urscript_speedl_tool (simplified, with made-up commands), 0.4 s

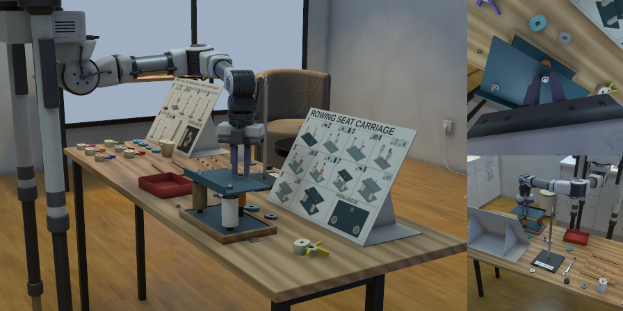R 18 398 1556, -1 100 1, 96 1 -26, 20. Base. Camera 539, 0 23 97, 100 0 0

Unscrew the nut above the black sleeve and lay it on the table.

speedl(in_tool([0.000, 0.000, 0.000, -0.01, 0.01, 1.65]), a=5)
rq_move(208)
set_base([0.000, 0.000, 0.000])
